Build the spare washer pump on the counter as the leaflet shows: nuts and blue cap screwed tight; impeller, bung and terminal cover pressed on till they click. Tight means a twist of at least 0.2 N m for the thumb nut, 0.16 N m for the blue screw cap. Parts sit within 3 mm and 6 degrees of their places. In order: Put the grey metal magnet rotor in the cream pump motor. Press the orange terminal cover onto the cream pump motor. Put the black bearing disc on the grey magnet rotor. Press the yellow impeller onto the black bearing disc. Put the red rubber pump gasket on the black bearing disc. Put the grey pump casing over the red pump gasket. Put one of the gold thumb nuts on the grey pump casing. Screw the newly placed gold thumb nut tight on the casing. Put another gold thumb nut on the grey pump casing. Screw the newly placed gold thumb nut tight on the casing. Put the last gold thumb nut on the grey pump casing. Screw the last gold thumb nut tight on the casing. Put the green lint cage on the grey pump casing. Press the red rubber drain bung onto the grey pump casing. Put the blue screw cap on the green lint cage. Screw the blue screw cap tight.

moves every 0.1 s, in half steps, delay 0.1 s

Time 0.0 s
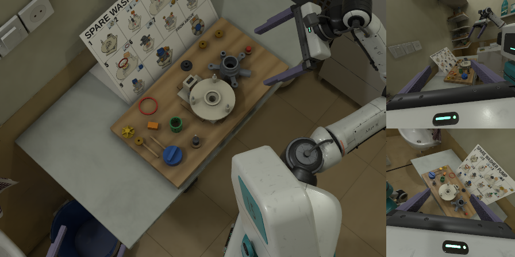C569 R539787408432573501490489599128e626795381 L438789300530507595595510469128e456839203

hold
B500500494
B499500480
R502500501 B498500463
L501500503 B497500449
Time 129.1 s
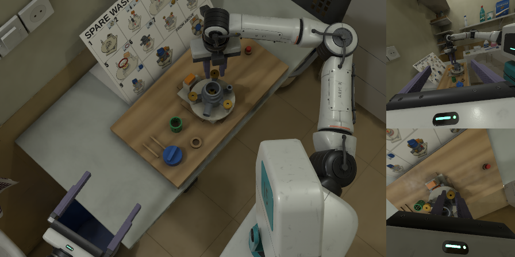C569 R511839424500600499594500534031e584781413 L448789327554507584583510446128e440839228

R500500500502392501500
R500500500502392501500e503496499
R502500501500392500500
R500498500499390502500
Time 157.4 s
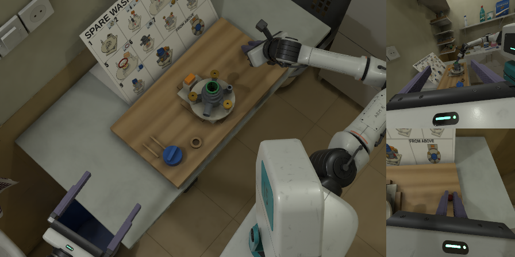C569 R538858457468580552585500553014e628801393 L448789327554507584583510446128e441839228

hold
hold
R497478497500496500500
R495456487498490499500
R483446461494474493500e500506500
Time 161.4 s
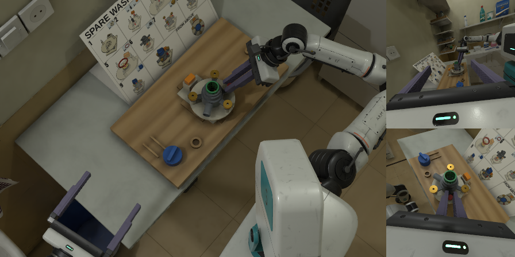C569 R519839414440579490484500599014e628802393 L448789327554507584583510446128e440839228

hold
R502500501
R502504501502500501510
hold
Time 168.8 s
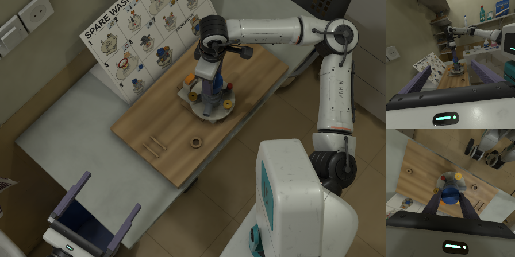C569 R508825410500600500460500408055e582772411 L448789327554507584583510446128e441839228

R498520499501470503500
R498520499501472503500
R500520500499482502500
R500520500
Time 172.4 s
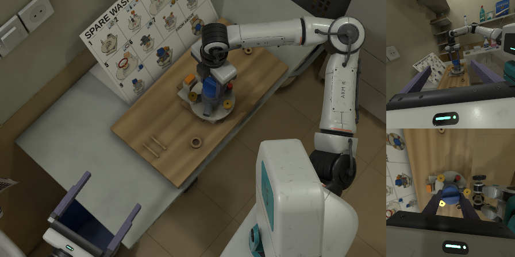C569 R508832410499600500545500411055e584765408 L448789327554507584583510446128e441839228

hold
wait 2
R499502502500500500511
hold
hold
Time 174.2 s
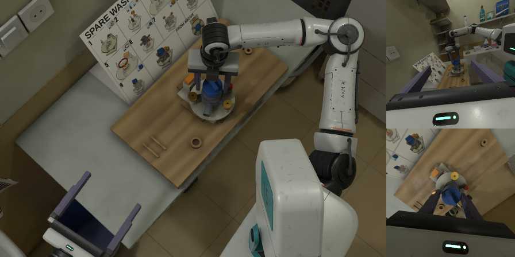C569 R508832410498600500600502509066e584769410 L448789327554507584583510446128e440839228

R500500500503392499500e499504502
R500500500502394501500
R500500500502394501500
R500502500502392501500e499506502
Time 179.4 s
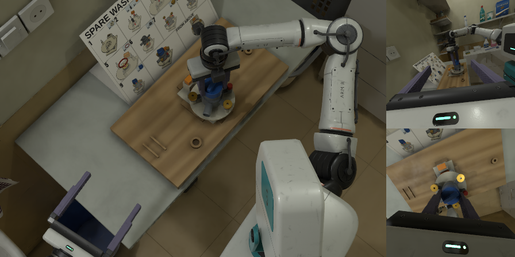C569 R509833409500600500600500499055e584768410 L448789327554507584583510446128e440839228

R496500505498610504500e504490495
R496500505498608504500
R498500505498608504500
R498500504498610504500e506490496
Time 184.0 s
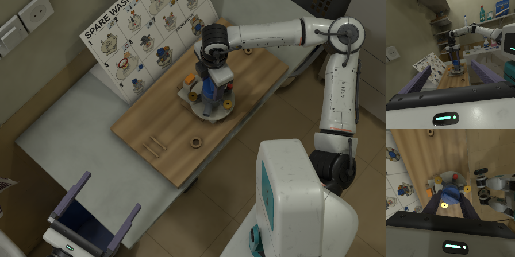C569 R508833410498600500546501411055e584766409 L448789327554507584583510446128e440839228

hold
R499500502500506500510
hold
hold
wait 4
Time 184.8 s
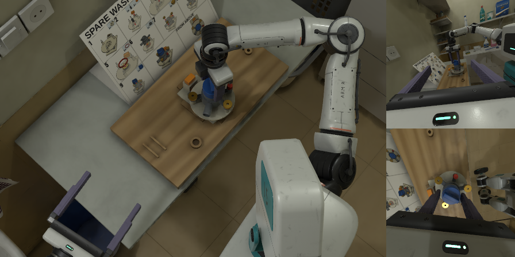C569 R508833410498600500543501410065e584766409 L448789327554507584583510446128e440839228

hold
hold
hold
R502502501
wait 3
R501476498501498503500e505486494
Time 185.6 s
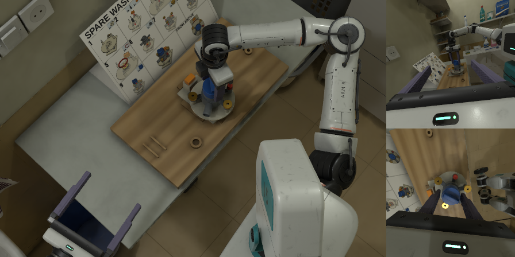C569 R508833410498600500543501410065e584766409 L448789327554507584583510446128e440839228

R504454500502492505500
R523440504505472513500
R542440508510448522535
R554444512518434528500
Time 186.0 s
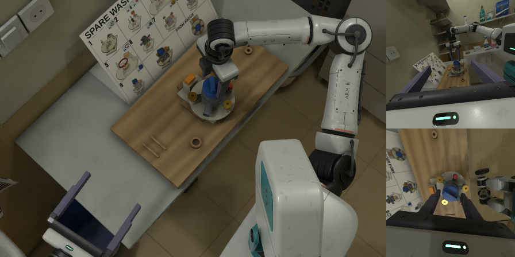C569 R513822411488599503561510422065e596768407 L448789327554507584583510446128e441839228

R556450512522428530500
R554456512525434527500
R552462511525444522500
R542468508519458515500
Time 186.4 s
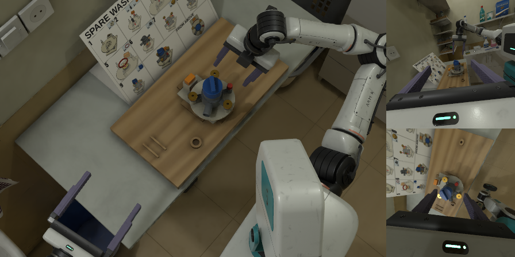C569 R524812413466594509584534459100e615786403 L448789327554507584583510446128e441839228

R532476506513474510500
R518488504507488503500
hold
hold
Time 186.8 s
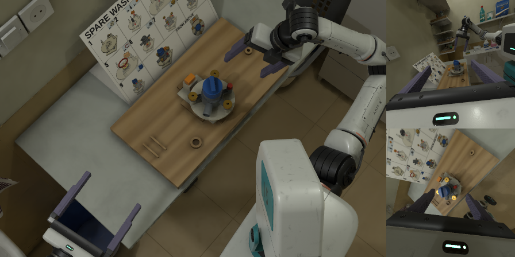C569 R530808414458590510587543477100e619791401 L448789327554507584583510446128e441839228

R498500499498500499500
hold
hold
hold
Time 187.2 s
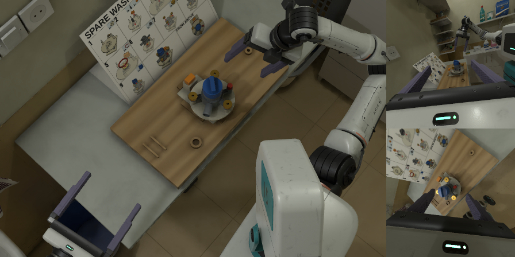C569 R530808414459591510588542477100e618791401 L448789327554507584583510446128e440839228

hold
hold
hold
hold
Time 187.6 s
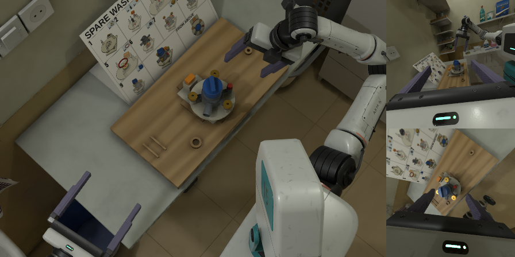C569 R530808414459591510588542477100e618791401 L448789327554507584583510446128e441839228

hold
hold
hold
hold
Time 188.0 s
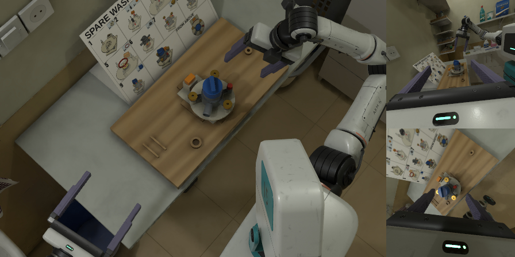C569 R530808414459591510588542477100e618791401 L448789327554507584583510446128e441839228

done
